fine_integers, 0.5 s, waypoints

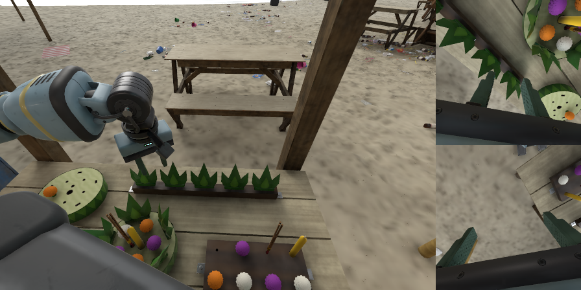R 325 -327 336, 0 0 -100, 0 100 0, 110. L 395 315 197, 7 10 -99, -82 57 0, 44. Base. Head 23 42. Camera 154 32 569, 68 29 -67, 39 -92 0
32495,-32688,33600,-12,31391,3,11000,39518,31473,19665,-14010,26886,807,4359,0,0,0,3957,7343

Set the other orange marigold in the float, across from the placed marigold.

32514,-32681,33558,-13,31391,17,11000,30283,14416,19757,-14027,26951,788,4359,4,4,0,3961,7344
